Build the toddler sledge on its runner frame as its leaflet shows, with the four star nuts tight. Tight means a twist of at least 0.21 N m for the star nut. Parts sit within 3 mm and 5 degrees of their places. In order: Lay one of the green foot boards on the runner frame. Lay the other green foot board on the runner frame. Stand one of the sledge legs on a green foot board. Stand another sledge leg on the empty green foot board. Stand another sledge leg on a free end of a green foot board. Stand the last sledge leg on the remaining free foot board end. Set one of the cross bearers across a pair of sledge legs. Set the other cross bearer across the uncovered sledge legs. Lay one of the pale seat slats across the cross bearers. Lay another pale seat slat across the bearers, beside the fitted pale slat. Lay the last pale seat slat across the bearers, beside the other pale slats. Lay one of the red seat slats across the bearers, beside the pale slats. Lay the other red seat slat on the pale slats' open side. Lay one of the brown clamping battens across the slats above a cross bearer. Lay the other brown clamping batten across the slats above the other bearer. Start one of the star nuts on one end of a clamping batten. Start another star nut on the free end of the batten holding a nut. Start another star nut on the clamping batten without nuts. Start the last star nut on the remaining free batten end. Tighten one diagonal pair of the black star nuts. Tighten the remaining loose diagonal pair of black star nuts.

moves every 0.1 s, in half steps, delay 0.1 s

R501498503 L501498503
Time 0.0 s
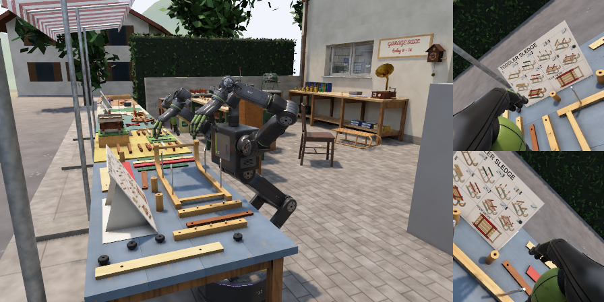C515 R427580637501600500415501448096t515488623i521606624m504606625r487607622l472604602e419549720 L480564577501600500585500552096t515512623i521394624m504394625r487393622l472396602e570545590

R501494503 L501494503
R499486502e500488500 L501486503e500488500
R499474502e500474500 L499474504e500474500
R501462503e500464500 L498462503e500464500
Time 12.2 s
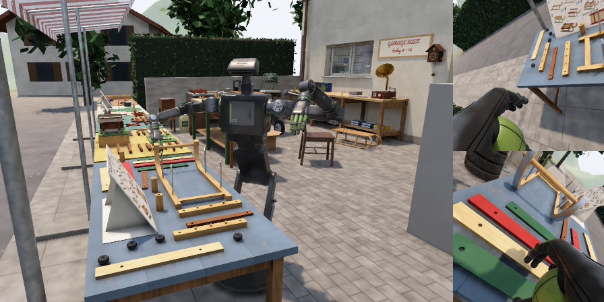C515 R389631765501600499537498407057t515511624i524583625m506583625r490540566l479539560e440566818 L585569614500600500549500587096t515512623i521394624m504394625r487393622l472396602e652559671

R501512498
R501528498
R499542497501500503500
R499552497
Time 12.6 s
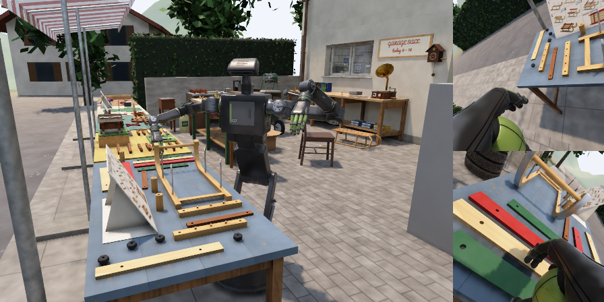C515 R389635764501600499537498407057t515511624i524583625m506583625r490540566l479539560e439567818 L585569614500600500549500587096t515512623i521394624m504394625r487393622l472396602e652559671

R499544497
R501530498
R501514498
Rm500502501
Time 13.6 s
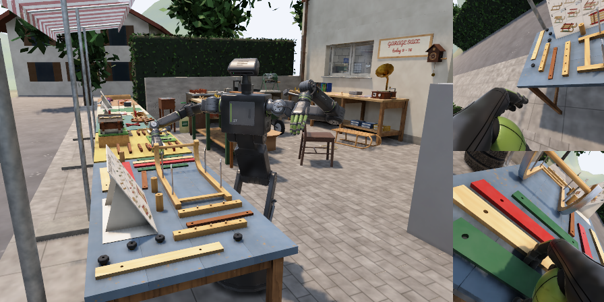C515 R389643764500600499537499407054t515511624i524579625m507579626r490540566l479539560e438570817 L585569614500600500549500587096t515512623i521394624m504394625r487393622l472396602e652559671

Ri500495500
Ri500495500m500502500
Rt501508500i500496499m500496499
Rt502526496i499489498m500488497r500501498l500500498
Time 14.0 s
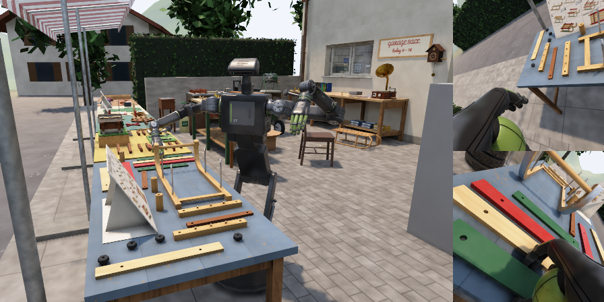C515 R389643764500600499537500407052t515510624i524575626m506578625r490540566l479539560e438570816 L585569614500600500549500587096t515512623i521394624m504394625r487393622l472396602e652560671

Rt503541489i498482495m500481494r500500497l501500497
Rt504544486i498482495m500483494r500500497
R499502497t505545486i498478494m499481494r500500497l501501497
R499490497t505544485m499480493r500500497
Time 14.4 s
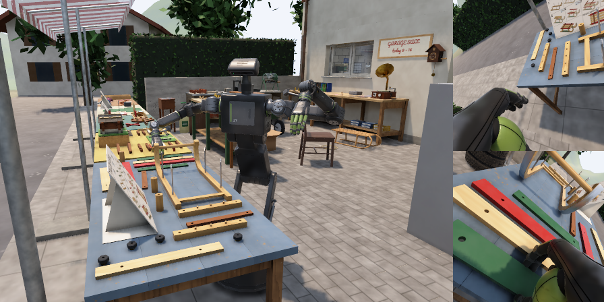C515 R389643765500600500537500407042t515515624i523572625m506572624r490540563l479539557e438570816 L585569614500600500549500587096t515512623i521394624m504394625r487393622l472396602e652560671

R501470498r500500497l500500498
R501440498i497477493r500500497l500500498
R501414498
R502398497500502500500r500501497l500501498
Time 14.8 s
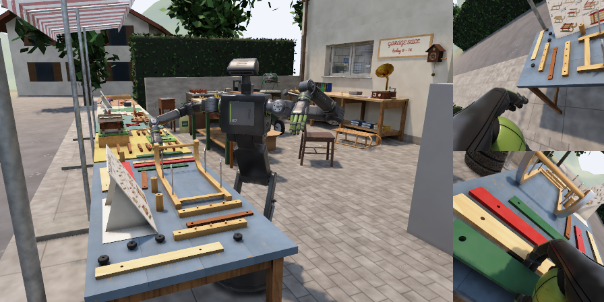C515 R389635764500600499537499407042t515516624i523572625m506572624r490540559l479540554e439567818 L585569614500600500549500587096t515512623i521394624m504394625r487393622l472396602e652560671

R503392495
R504392486501504498500
R508394474499508497500r499501499l500501499
R510400459498512499500e503484502
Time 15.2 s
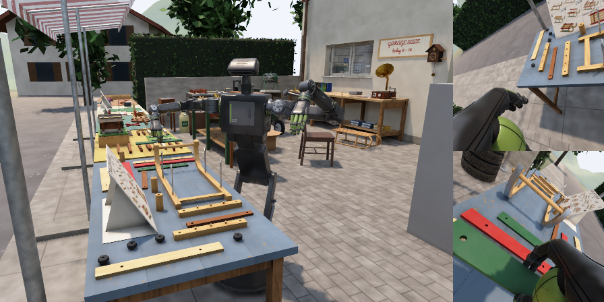C515 R390612762500600499535499406042t515516624i523572625m506572624r490541557l478541552e442560820 L585569614500600500549500587096t515512623i521394624m504394625r487393622l472396602e652559671

R514408447500516500500 Le500500500
R517422430500520500500t504543485r500501499l500500499
R523436417501524498500
R525448407500528500500
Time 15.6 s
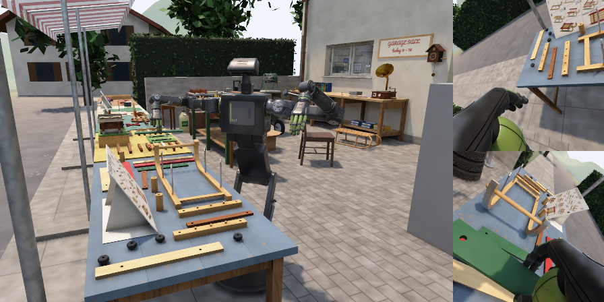C515 R393594750500600499522499402042t515516624i523572625m506572624r490542556l478542551e441557820 L585570614500600500549500587096t515512623i521394624m504394625r487393622l472396602e652560671

R525466399498530499500
R525480397498532499500
R528488396500532500500
R529494394500532500500
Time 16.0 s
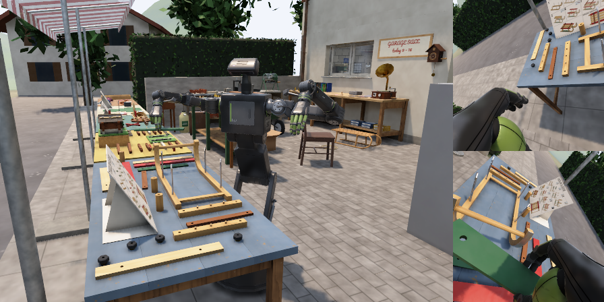C515 R398587728500600500499500400042t515516624i523572625m506572624r490542556l478542551e435552816 L585569614500600500549500587096t515512623i521394624m504394625r487393622l472396602e652559671

R529498394497532501500
R526498395497532501500
R526498395500532500500
R529498394500534500500
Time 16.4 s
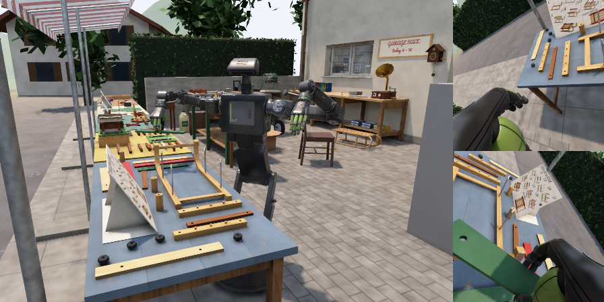C515 R404587706499600500476499403042t515516624i523572625m506572624r490542556l478542551e424547806 L585569614500600500549500587096t515512623i521394624m504394625r487393622l472396602e652559671

R529498394500534500500
R529498394499532502500
R529498394499532502500
R528496396500534500500e456534356
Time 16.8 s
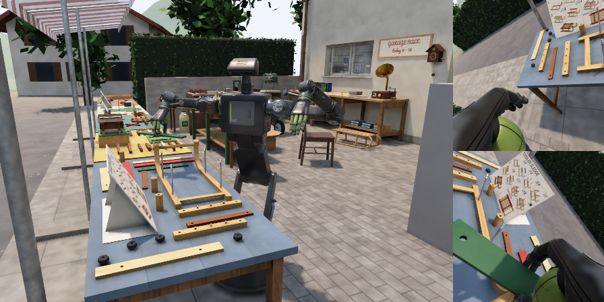C515 R410587683499600500454499411042t515516624i523572625m506572624r490542556l478542551e408552782 L585569614500600500549500587096t515512623i521394624m504394625r487393622l472396602e652559671

R528496396500534500500e473526351
R528496396499532502500e490520352
R529498397499532502500
R530496400499532502500
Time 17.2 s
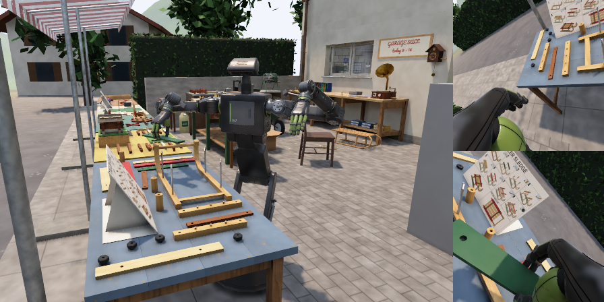C515 R416587660499600500434499425042t515516624i523572625m506572624r490542556l478542551e402558750 L585570613500600500549500587096t515512623i521394624m504394625r487393622l472396602e652560671

R530496400500532500500
R528498399500532500500
R528498399499532502500
R528498399499530502500
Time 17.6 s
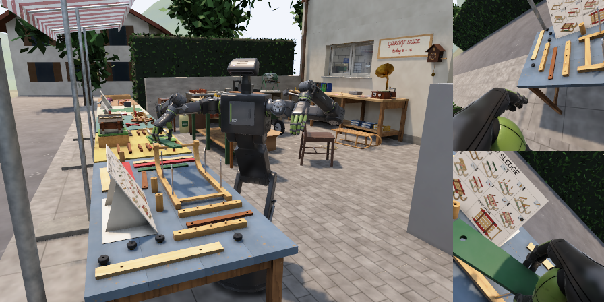C515 R422587637499600500417500444042t515516624i523572625m506572624r490542556l478542551e408560721 L585570613500600500549500587096t515512623i521394624m504394625r487393622l472396602e652560671

R527504405499528502500e566486400
R519522427499524502500
R511538450499516502500t503543485i499477493r500501500
R503544473500508500500
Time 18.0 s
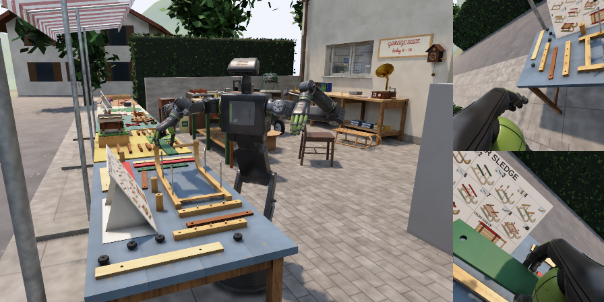C515 R428591618498600501408499461042t515516624i523572625m506572624r490542556l478542551e422558699 L585570613500600500549500587096t515512623i521394624m504394625r487393622l472396602e652560670

R498536492498504499500
R497520501
hold
hold
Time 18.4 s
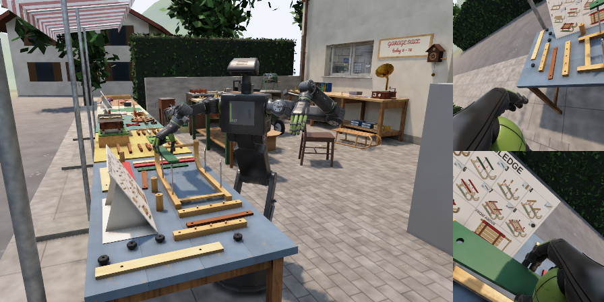C515 R428597616499600501407499463041t513516624i525572625m507573625r490543556l478542551e425561696 L585570613500600500549500587096t515512623i521394624m504394625r487393622l472396602e652560670

hold
hold
hold
R498498506t506543485m499479492
R497498508
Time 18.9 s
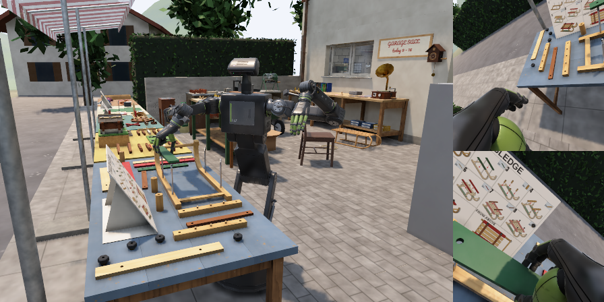C515 R428597616499600501407499463041t513516624i525572625m507573625r490543556l478542551e425562696 L585570613500600500549500587096t515512623i521394624m504394625r487393622l472396602e652560670

hold
hold
hold
R499500502500502500500
R499504502502506501500
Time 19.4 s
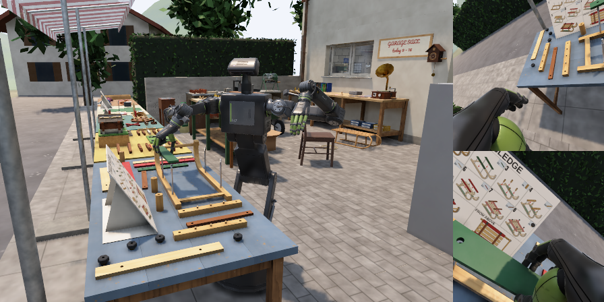C515 R428597616499600501407499463041t514516624i525572625m507573625r490543556l478542551e424562697 L585570613500600500549500587096t515512623i521394624m504394625r487393622l472396602e652560670

R499508502503506499500
R501508503501506498500t507544484
R501506503
R498504503
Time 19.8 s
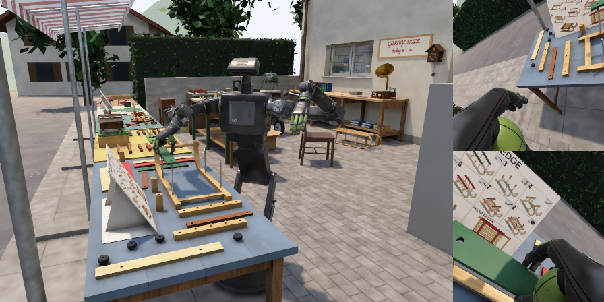C515 R428599616499600502406500467042t514516624i525572625m507573625r490543556l478542551e426562695 L585570613500600500549500587096t515512623i521394624m504394625r487393622l472396602e652560670

R498504503
R498504503
R499506502
R499508502
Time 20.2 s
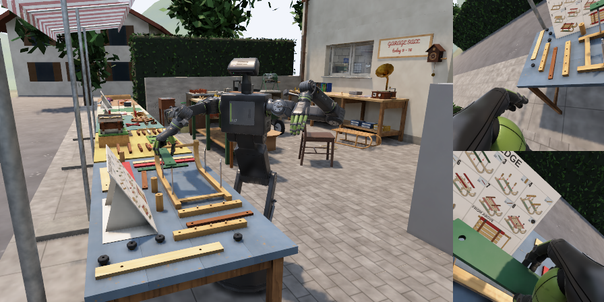C515 R428600616499600502405500468041t516516624i525572625m507572625r490543556l478542551e426563696 L585570613500600500549500587096t515512623i521394624m504394625r487393622l472396602e652560670

hold
hold
R499502502
R501496503
R501494503500498500500
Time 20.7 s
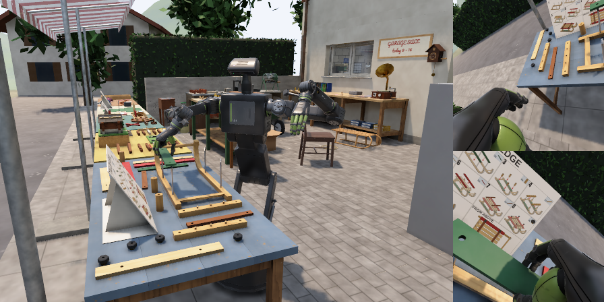C515 R428600616499600502405500468041t516516624i525572625m507572624r490543556l478542551e426563695 L585570613500600500549500587096t515512623i521394624m504394625r487393622l472396602e652560670

R499492504500496500500
R499490504500494500500
R499492504
R499496504500498500500
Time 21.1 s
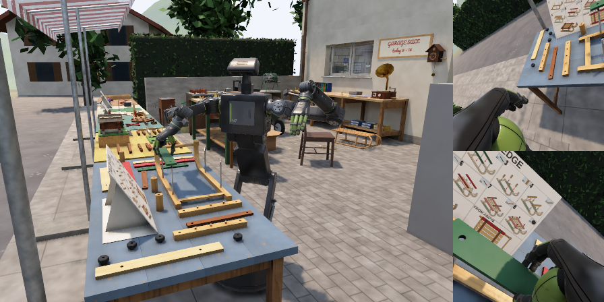C515 R428600616499600502406500465042t516516624i525572625m507572624r490543556l478542551e425563696 L585570613500600500549500587096t515512623i521394624m504394625r487393622l472396602e652560670

hold
hold
R499500502498498499500
hold
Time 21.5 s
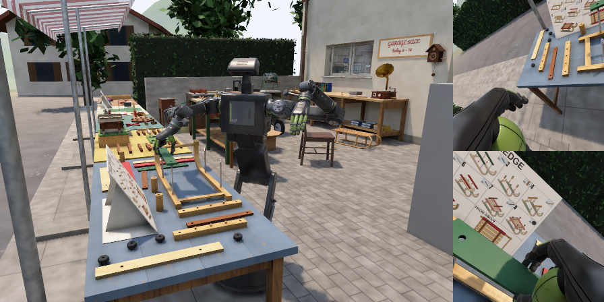C515 R428599616499600502407500464042t516516624i525572625m507572624r490543556l478542551e425563696 L585570613500600500549500587096t515512623i521394624m504394625r487393622l472396602e652560670

R499500504
R499502504
R496502502
R494500501
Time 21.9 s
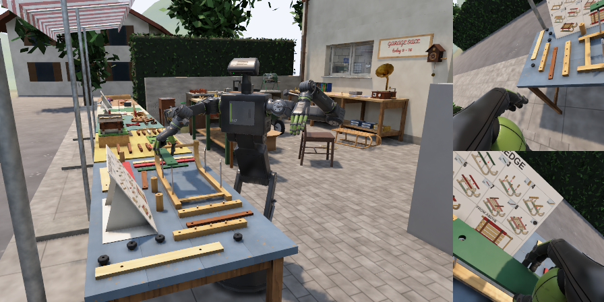C515 R428600616499600502407500464042t516516624i525572625m507572624r490543556l478542551e425563697 L585570613500600500549500587096t515512623i521394624m504394625r487393622l472396602e652560670

R498500503
R502500504
R504498505
R504498505
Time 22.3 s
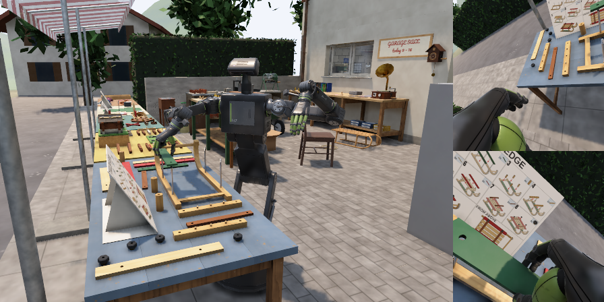C515 R428601616499600502407500464042t516516624i525572625m507572624r490543556l478542551e425563697 L585570613500600500549500587096t515512623i521394624m504394625r487393622l472396602e652560670

Rt504544485
R496500502
hold
R494498501
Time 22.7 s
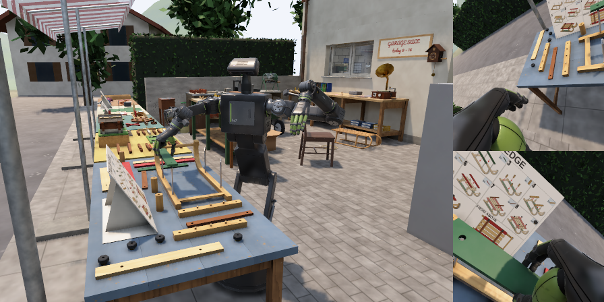C515 R428601616499600502407500464042t516516624i525572625m507572624r490543556l478542551e425564697 L585570613500600500549500587096t515512623i521394624m504394625r487393622l472396602e652560670

R498498503
R501498503
R502500504
R504500505
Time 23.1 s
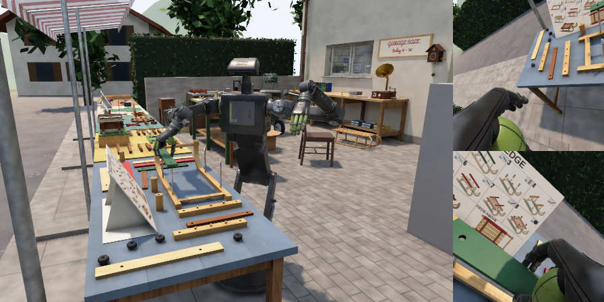C515 R428601616499600502407500464042t516516624i525572625m507572624r490543556l478542551e425564697 L585570613500600500549500587096t515512623i521394624m504394625r487393622l472396602e652560670

R501498503
R498498503
R498500503
R498502503
hold
